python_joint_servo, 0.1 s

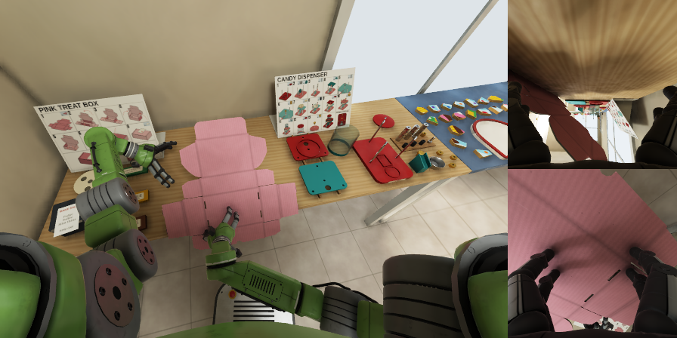R joints -69 -35 56 71 -16 -80 -40, 357 129 867, 69 17 -71, -60 69 -41, 111, tips 18 -64 146, 18 63 146, -18 62 146, -18 -62 147. L joints 34 34 34 19 90 -131 -152, 582 336 954, 13 -70 -70, 98 18 0, 126, tips 18 100 127, 18 -101 130, -18 -101 130, -18 100 130. Torso joints 767. Base. Head 0 55. Camera 100 0 1603, 58 0 -82, 0 -100 0
right.servo_j([-1.212, -0.619, 0.984, 1.233, -0.284, -1.391, -0.696])
right.gripper.move(0.111)
right.move_thumb(0.018, -0.064, 0.146)
right.move_index(0.018, 0.063, 0.146)
right.move_middle(-0.018, 0.062, 0.146)
right.move_ring(-0.018, -0.062, 0.147)
left.servo_j([0.588, 0.590, 0.595, 0.331, 1.566, -2.281, -2.645])
left.gripper.move(0.126)
left.move_thumb(0.018, 0.100, 0.127)
left.move_index(0.018, -0.101, 0.130)
left.move_middle(-0.018, -0.101, 0.130)
left.move_ring(-0.018, 0.100, 0.130)
torso.move(0.767)
base.move(0.000, 0.000, 0.000)
head.move(0.001, 0.959)

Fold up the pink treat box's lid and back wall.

right.servo_j([-1.278, -0.595, 0.890, 1.211, -0.517, -1.314, -0.551])
right.gripper.move(0.109)
right.move_thumb(0.018, -0.061, 0.147)
right.move_index(0.018, 0.063, 0.147)
right.move_middle(-0.018, 0.064, 0.146)
right.move_ring(-0.018, -0.063, 0.147)
left.servo_j([0.581, 0.592, 0.592, 0.332, 1.563, -2.274, -2.643])
left.move_thumb(0.018, 0.101, 0.127)
left.move_index(0.018, -0.102, 0.129)
left.move_middle(-0.018, -0.102, 0.129)
left.move_ring(-0.018, 0.101, 0.129)
